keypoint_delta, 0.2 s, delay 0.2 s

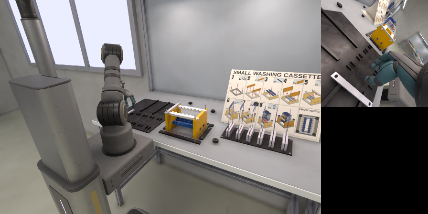R -222 421 1026, 2 100 -1, 84 -2 -55, 31, tips 13 18 104, 18 61 105, 3 61 105. Base. Camera 502, -3 40 92, 100 8 0

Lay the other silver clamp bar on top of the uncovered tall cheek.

R464527518500500501492502504t500500500i500500500m500501500
